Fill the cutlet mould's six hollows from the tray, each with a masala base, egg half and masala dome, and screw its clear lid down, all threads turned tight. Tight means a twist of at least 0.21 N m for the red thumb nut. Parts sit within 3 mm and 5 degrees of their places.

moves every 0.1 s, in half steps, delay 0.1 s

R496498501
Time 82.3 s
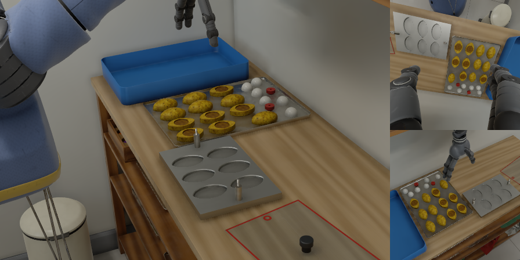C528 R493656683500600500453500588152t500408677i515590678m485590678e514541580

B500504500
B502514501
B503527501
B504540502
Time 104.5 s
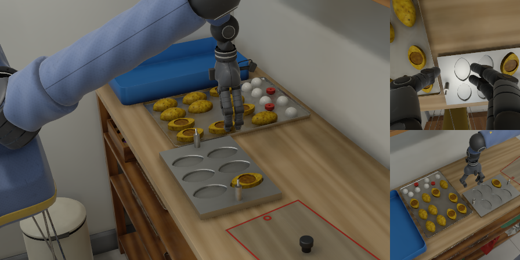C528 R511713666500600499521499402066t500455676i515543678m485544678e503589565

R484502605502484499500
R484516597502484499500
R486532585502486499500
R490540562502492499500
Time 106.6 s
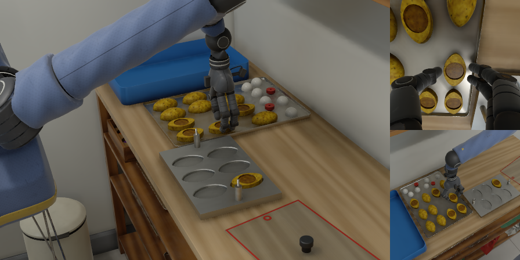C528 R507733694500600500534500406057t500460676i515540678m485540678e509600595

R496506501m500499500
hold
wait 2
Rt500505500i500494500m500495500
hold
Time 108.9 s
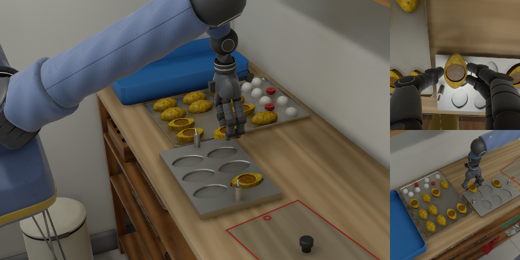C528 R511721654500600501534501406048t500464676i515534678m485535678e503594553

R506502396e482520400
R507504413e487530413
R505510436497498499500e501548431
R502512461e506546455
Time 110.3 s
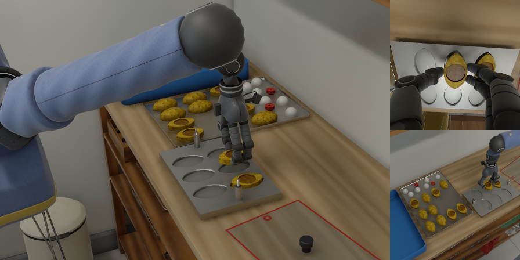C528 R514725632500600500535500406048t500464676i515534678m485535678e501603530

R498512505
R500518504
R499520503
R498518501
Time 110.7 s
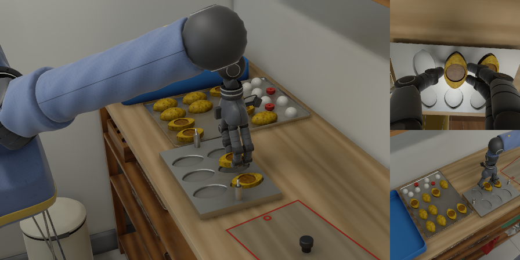C528 R514729632500600500534500406048t500464676i515534678m485535678e503605531

R497512499
R496506500
hold
hold
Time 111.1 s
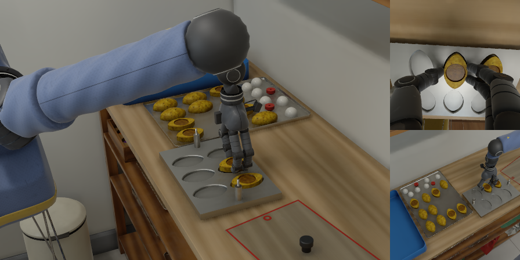C528 R514731632500600500534500406048t500464676i515534678m485535678e503607532

hold
Rt500502500i500498500m500498500
Rt500501500i500499500m500499500
Rt500499500i500502500m500502500
Rt500497500i500503500m500503500
Rt500496500i500504500m500504500
Rt500495500i500505500m500505500
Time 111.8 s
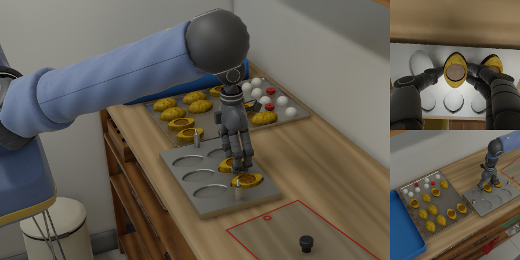C528 R514731632500600500534500406054t500461677i515537678m485538678e503607532

hold
Ri500503500
Rm500501500
Rt500499500
R498492501
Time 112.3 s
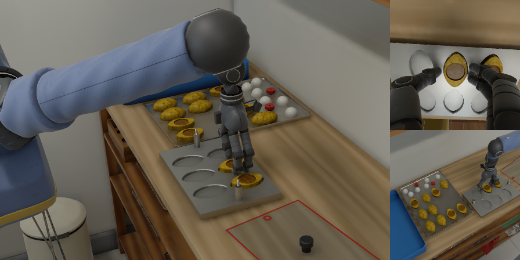C528 R514731632500600500534500406061t500458677i515541678m485541678e503607532

R498482501
R497468503
R497452503e488480492
R500450515500502500500e491476504
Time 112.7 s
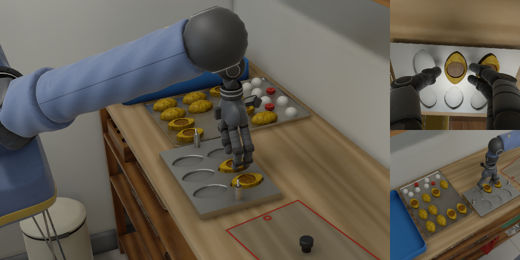C528 R514725632500600500534500406061t500457677i515541678m485541678e502604531

R501462536500504500500e502480527
R507480560500508500500e513484555
R509492582500510500500
R510498595500512500500
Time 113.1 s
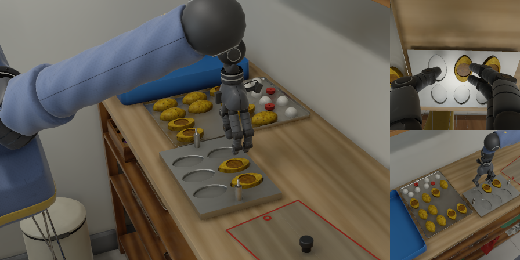C528 R515720645500600500529500404061t500457676i515541678m485541678e504599543

R510498601500512500500
R510500601502512499500e519498598
R511498603502514499500e515498597
R511498603502514499500e515506597
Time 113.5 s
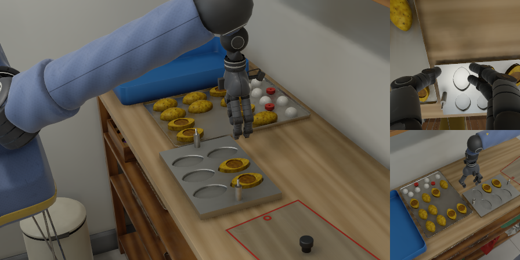C528 R518721667499600500519500402062t500457676i515541678m485541678e508598565

R511500603502512499500e512508596
R511500603502512499500
R511498603501514497500
R511500603501514497500
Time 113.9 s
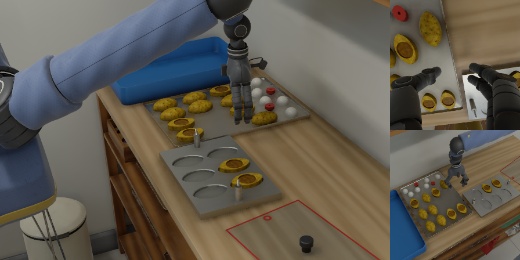C528 R521721690499600499509499400062t500457676i515541678m485541678e509599588

R510498606502512499500
R509500600502512499500
R511502593501512497500e490516590
R508504579501510497500e490516577
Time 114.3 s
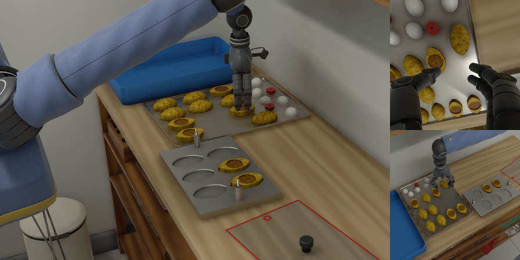C528 R523722709499600499501499400062t500457677i515541678m485541678e509601604

R504506559502506499500e494518556
R503508535502504499500
R500506517
R498502507
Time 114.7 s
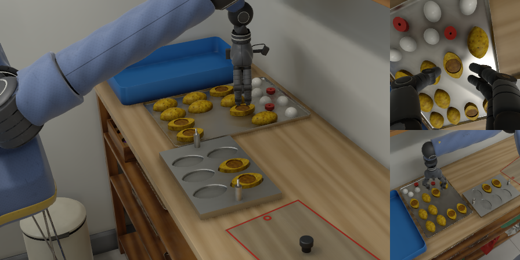C528 R525724721499600500496500400062t500457676i515541678m485541678e507604618

hold
hold
hold
R498506501
R496514501
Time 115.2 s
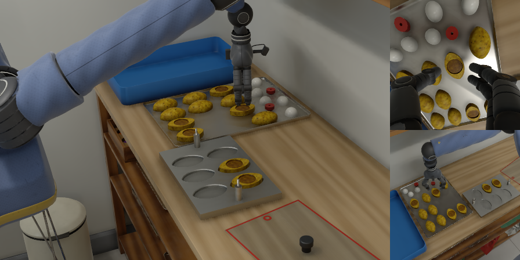C528 R525724721500600500496500400062t500457677i515541678m485541678e507604618

R496526501
R496532501
R496532500
R496526500
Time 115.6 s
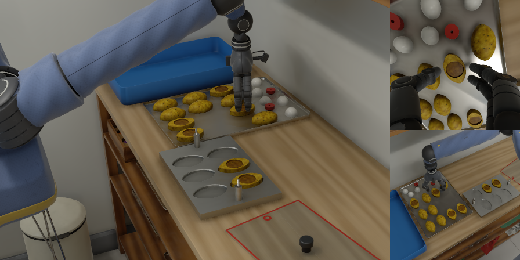C528 R525732721500600500496500400062t500457677i515541678m485541678e508609619

R496518501
R496512501
hold
R497500499
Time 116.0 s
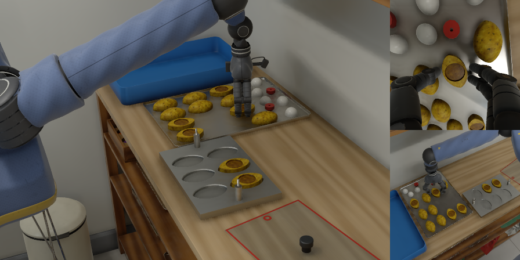C528 R524735722500600500496500400062t500457676i515541678m485541678e509611619

hold
hold
Rt500504500i500496500m500496500
Rt500505500i500495500m500495500
Rt500505500i500495500
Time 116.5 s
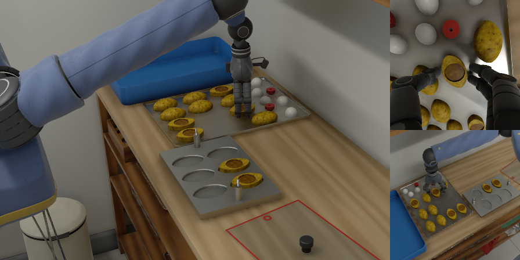C528 R525735721500600500496500400057t500460677i515539678m485539678e509611619

Rt500501500i500495500m500500501
Rt500499500i500495500
Ri500494500
Ri500494500
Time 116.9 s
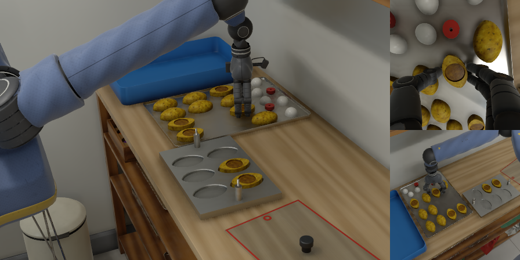C528 R525735721500600500496500400054t500460677i515533678m485539679e509611619

Rt500501500i500499500m500498499
Rt500505499i500498499m500496499
Rt500507499i500498499m500495499
R498496501t500506499
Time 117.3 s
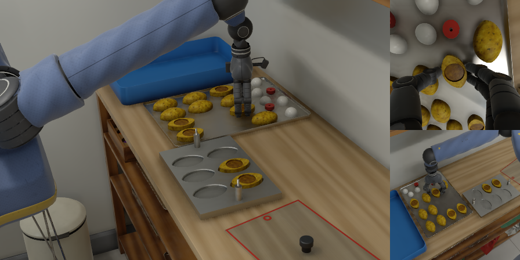C528 R525735721500600500496500400052t500461676i515532678m485538678e509611619

R498488501i500496499m500496499
R498476501t500505499m500495499
R497456497
R494438490
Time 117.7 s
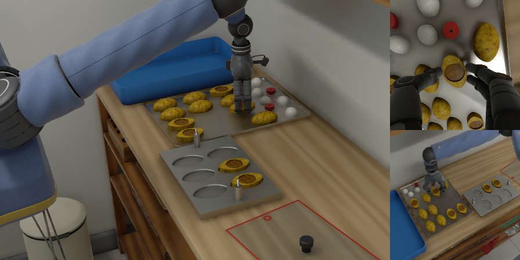C528 R525731721500600500496500400051t500461676i515532678m485537678e508608618

R489434472
R485442450e496464448
R481454426500502500500e501466426
R477464410
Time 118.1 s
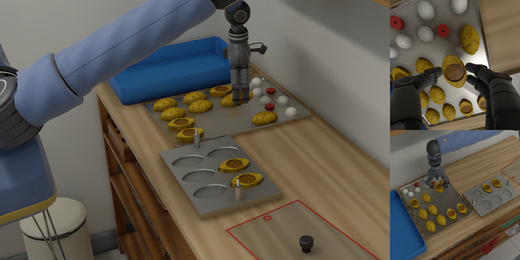C528 R522718710500600501496501400051t500461676i515532678m485537678e507600605

R474472403
R474474401
R474480401
R474486401
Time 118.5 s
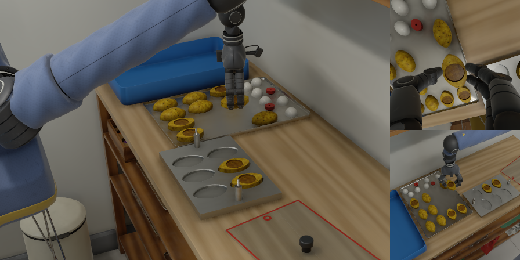C528 R517713689501600501496501400051t500461676i515532678m485537678e508596583

R473494399e495498405
R473496399e492500404
R473496399e491506402
R473496399e489510401
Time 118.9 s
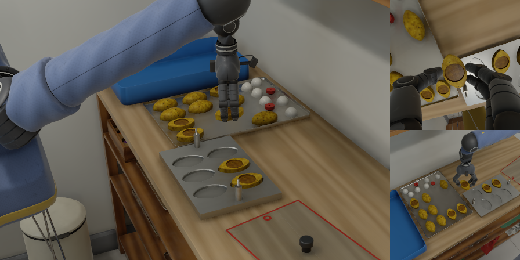C528 R512713666501600501495501400051t500461676i515532678m485537678e506596561

R473498399e484512401
R473498399e482516400
R472498397e479520399
R475498398e475522398
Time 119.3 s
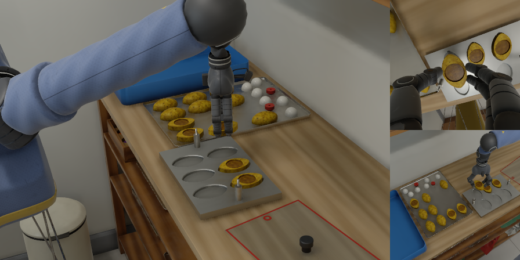C528 R506713643500600501495501400051t500461676i515532678m485537678e502598538

R475498400e470526398
R474498401e467532399
R474502401e464540398
R474508401e463546401
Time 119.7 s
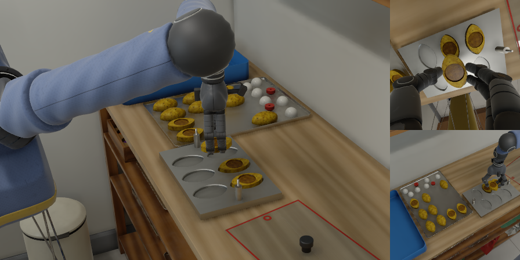C528 R501713621500600501496501400051t500461676i515532678m485537678e494605515

R476526413
R480542428
R486546449
R493538471
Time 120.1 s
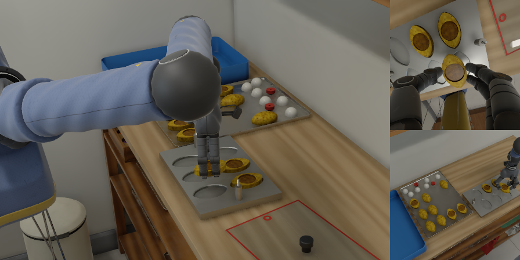C528 R497721605500600501496501400051t500461676i515532678m485537678e489617499

R495522487
R496510495
hold
R497498499
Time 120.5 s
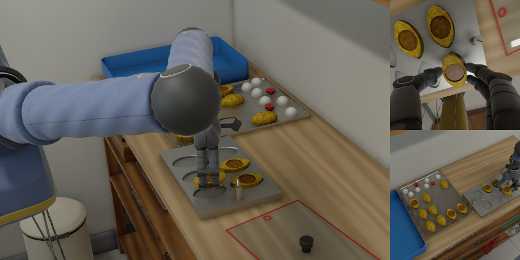C528 R497725603500600500496500400051t500461676i515532678m485537678e489619498

hold
hold
hold
R497504499
R497512497499498498500e498508494
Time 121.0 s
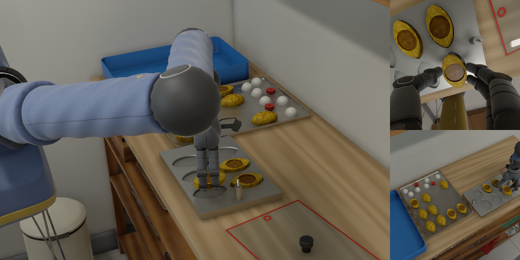C528 R497726602500600500496500400051t500461676i515532678m485537678e489620497

R497518499e500508496
R498520501500498500500e503512497
R498516501
R497512499
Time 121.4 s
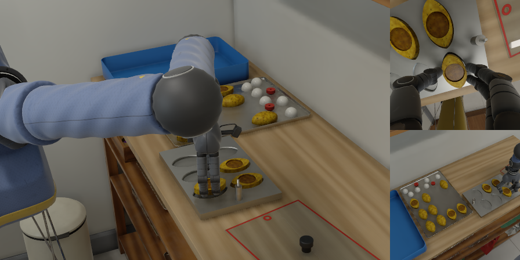C528 R497730602500600500497500400051t500461676i515532678m485537678e490620498

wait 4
Rt500502500i500498500m500498500
R498498501t500499500i500499500m500499500
Rt500498500i500502500m500502500
Rt500497500i500503500m500503500
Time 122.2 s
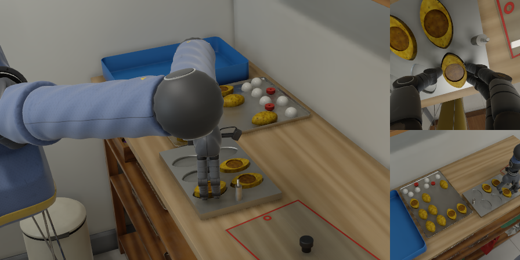C528 R497731602500600500497500400052t500460677i515532678m485537678e490621498

Rt500497500i500505500m500505500
hold
Rt500499500
hold
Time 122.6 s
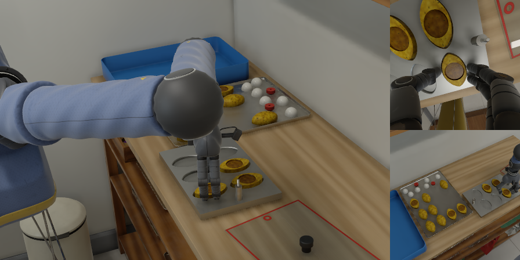C528 R497731602500600500497500400059t500457677i515537678m485542678e490621498

R496492501
R496484501
R496468506i500505500m500499500
R494448513
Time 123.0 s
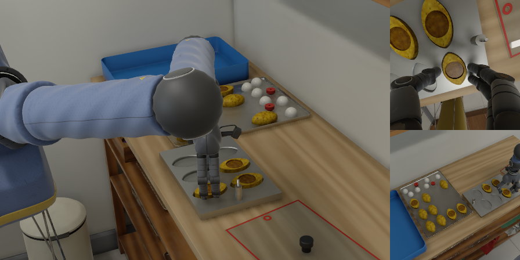C528 R497728602500600500497500400060t500457677i515538678m485542678e489620498

R492434529i500504500e496462517
R488432550500502500500e504448537
R483444571500506500500e517444560
R479466588500510500500e531448583
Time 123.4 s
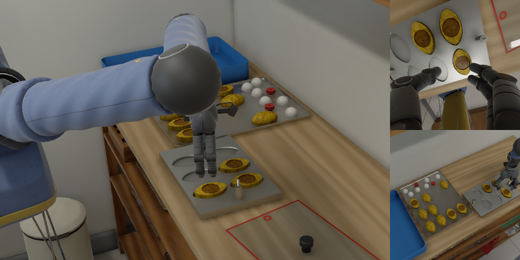C528 R494715612501600500495500400062t500457677i515541678m485541678e491608507

R476486598500510500500e536456596
R476494602501510502500e535464600
R476496602501510502500e533470601
R476498602503512501500e530474602
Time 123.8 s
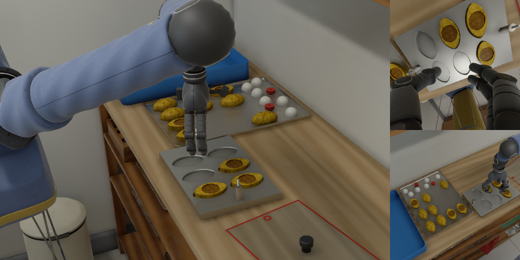C528 R490713634500600499487499401062t500457677i515541678m485541678e499598532

R474498603502512499500
R474498603502510499500
R474498603503510501500e518490600
R476498602503512501500e513490598
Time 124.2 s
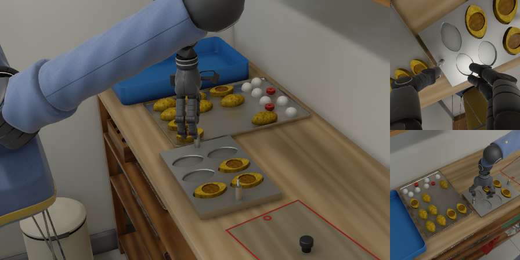C528 R484713657500600499479499402062t500457677i515541678m485541678e504592557

R476498602502512499500e511494599
R476502602502510499500e509500600
R476510602502510499500e508504602
R477518599502510499500e507512600
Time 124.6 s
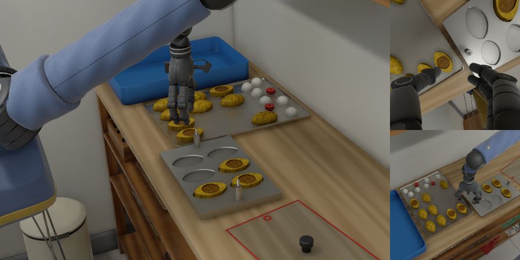C528 R480715679500600499470499405062t500457677i515541678m485541678e505590581

R477526595503508501500e507520594
R478530586503508501500
R482530569502506499500
R488528550502504499500
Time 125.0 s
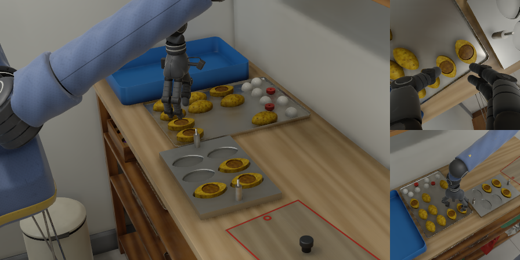C528 R475721698500600499465499406062t500457677i515541678m485541678e505594602

R491520532
R495510515
R498504505
hold
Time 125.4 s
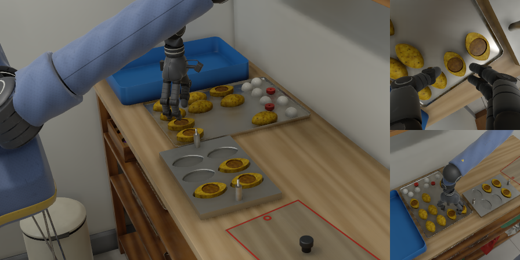C528 R474725702500600500464500407062t500457677i515541678m485541678e506597607

R496498501
hold
hold
R498498501
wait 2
R497504499t500497500i500503500m500502500
R497512497
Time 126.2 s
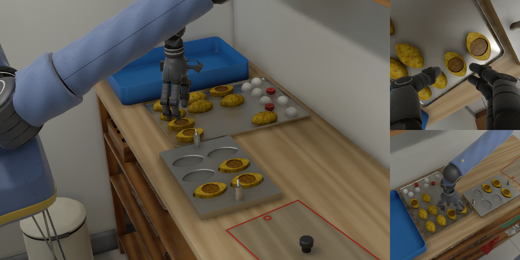C528 R474725702500600500464500407062t500457677i515542678m485541678e506597607

R494524496t500498500
R494532496i500501500
R495532498m500501500e507518508
R497524499
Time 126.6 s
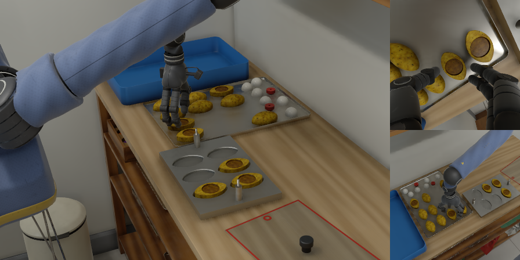C528 R474732702500600500464500407066t500455676i515544678m485543678e507601608

R498516501
R498512501
R498506501
hold
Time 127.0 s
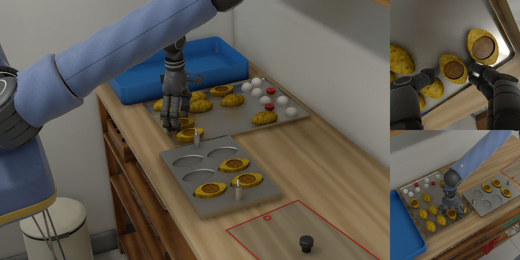C528 R474735702500600500464500407066t500455676i515544678m485543678e508603609

hold
Rt500504500i500496500m500496500
Rt500505500i500495500m500495500
Rt500505500i500495500
Rt500505500i500495500m500495500
Rt500499500i500495500m500501500
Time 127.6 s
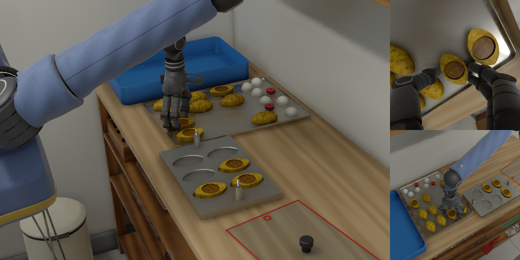C528 R474735702500600500464500407058t500459677i515539678m485540678e508603609

Ri500495500
Ri500495500
Ri500495500m500501500
Ri500495500
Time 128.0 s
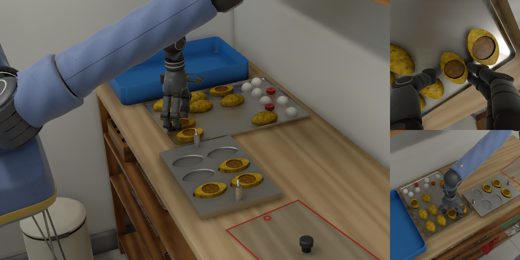C528 R474735702500600500464500407057t500458677i515534678m485541678e508603609

Ri500499500
Rt500504499i500498499m500497499
Rt500506499i500498499m500496499
Ri500497499
R496488501i500496499m500497500
R497474499t500504500i500495499
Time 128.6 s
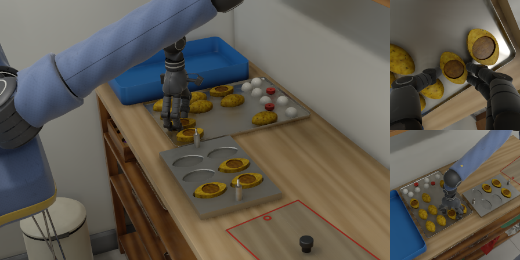C528 R474735702500600500464500407053t500460676i515533678m485538677e508603609

R503452490i500494499
R509434479t500504500m500498500
R520420464t500505499e488456436
R529420448499498498500m500498500e486454422
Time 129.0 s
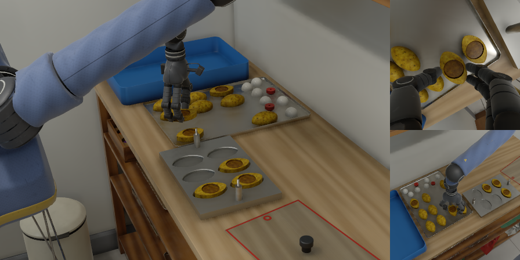C528 R477722697500600500464500407052t500460677i515532678m485537678e506595600

R539438431499496498500e494470408
R549464418500496500500e501490399
R555484410498496501500e504504395
R556494407498496501500e502510396
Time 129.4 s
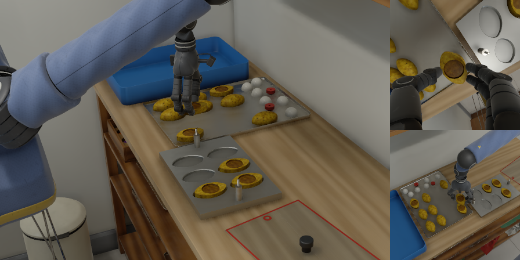C528 R487713680500600501467501406052t500460676i515532678m485537678e505591577

R553500406497496499500e502516396
R552504408499496498500e498520404
R547522419497496499500e503528415
R541540430497496499500e507536435
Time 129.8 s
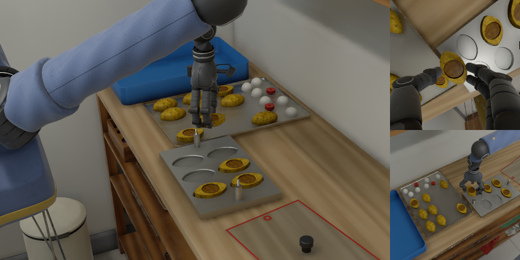C528 R498714662500600501470501405052t500460676i515532678m485537678e505593560

R529548450e509536458
R517542467e509530475
R507526484
R500512496
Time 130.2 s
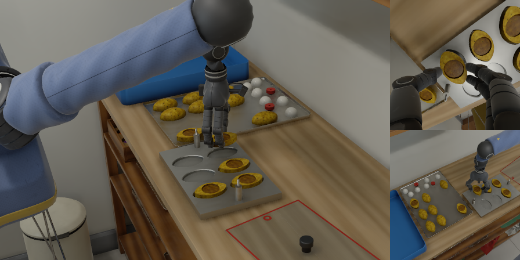C528 R504724651500600500471500404052t500460676i515532678m485537678e507601549

R498502501
R498498501
hold
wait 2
R496504500500492500500
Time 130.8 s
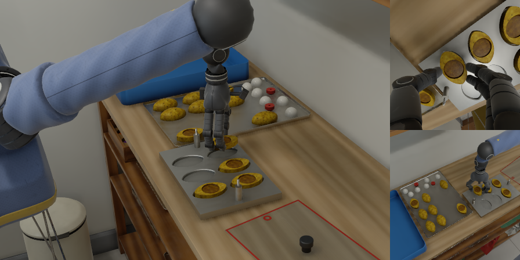C528 R505725651500600500471500404052t500460676i515532678m485537678e507601549

R495512498500484500500
R496518500500486500500
R496518501500492500500
R496516501
